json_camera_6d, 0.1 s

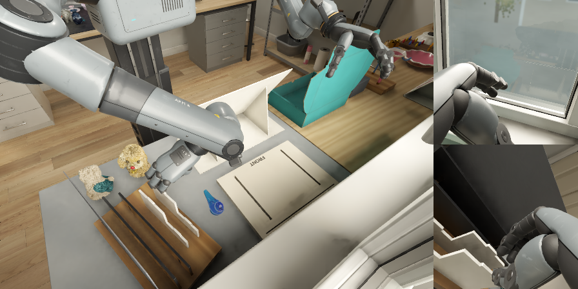R -128 99 586, -37 48 80, -70 42 -58, 17, tips 17 30 124, 25 64 125, 6 64 125, -14 64 121. L 345 -180 551, -10 99 -5, -89 -7 44, 96, tips 17 13 122, 29 -106 123, 6 -107 125, -18 -107 121. Base. Camera 665, 0 -68 -73
{"right": {"position": [-0.128, 0.099, 0.586], "rotation": [0.608, 0.773, -0.180, -0.701, 0.416, -0.579], "gripper": 0.017, "thumb": [0.017, 0.030, 0.124], "index": [0.025, 0.064, 0.125], "middle": [0.006, 0.064, 0.125], "ring": [-0.014, 0.064, 0.121]}, "left": {"position": [0.345, -0.180, 0.551], "rotation": [-0.435, -0.094, -0.895, -0.894, -0.070, 0.442], "gripper": 0.096, "thumb": [0.017, 0.013, 0.122], "index": [0.029, -0.106, 0.123], "middle": [0.006, -0.107, 0.125], "ring": [-0.018, -0.107, 0.121]}, "base": [0.000, 0.000, 0.000]}

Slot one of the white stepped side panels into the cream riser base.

{"right": {"position": [-0.129, 0.101, 0.586], "rotation": [0.611, 0.772, -0.176, -0.694, 0.415, -0.588], "gripper": 0.018, "thumb": [0.016, 0.029, 0.124], "index": [0.025, 0.064, 0.125], "middle": [0.006, 0.064, 0.125], "ring": [-0.014, 0.065, 0.121]}, "left": {"position": [0.345, -0.180, 0.551], "rotation": [-0.435, -0.094, -0.895, -0.894, -0.070, 0.442], "gripper": 0.096, "thumb": [0.017, 0.013, 0.122], "index": [0.029, -0.106, 0.124], "middle": [0.006, -0.107, 0.125], "ring": [-0.018, -0.107, 0.121]}, "base": [0.000, 0.000, 0.000]}
